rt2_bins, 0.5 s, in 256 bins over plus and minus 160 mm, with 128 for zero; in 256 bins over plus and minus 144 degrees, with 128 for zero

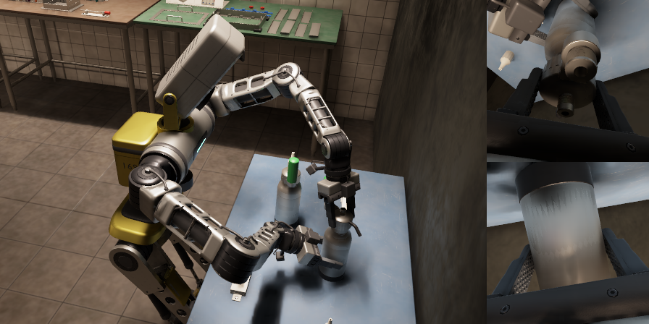R 528 -51 78, 85 31 -42, -34 94 0, 77. L 530 -49 217, 23 -21 -95, 67 75 0, 60. Base. Camera 477 -1030 1050, -19 80 -57, 97 25 3

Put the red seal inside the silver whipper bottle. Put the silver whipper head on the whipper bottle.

0 128 128 128 128 128 128 100 128 128 124 128 128 147 140 128 128 128
